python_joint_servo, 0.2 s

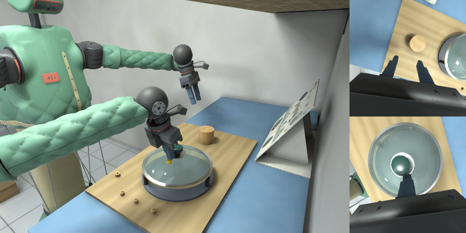R joints 73 37 -72 101 -98 83 -17, 797 -58 940, 6 29 -96, 98 -19 0, 0. L joints 71 59 -64 122 -111 94 62, 716 287 1014, 32 2 -95, 7 -100 0, 50. Torso joints 643. Base. Camera 1123 -538 1325, -49 78 -39, 85 53 -3
right.servo_j([1.270, 0.638, -1.259, 1.768, -1.702, 1.448, -0.305])
right.gripper.move(0.000)
left.servo_j([1.237, 1.023, -1.118, 2.125, -1.929, 1.647, 1.080])
left.gripper.move(0.050)
torso.move(0.643)
base.move(0.000, 0.000, 0.000)

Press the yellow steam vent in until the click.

right.servo_j([1.259, 0.636, -1.267, 1.762, -1.711, 1.439, -0.309])
left.servo_j([1.238, 1.021, -1.118, 2.122, -1.928, 1.648, 1.078])
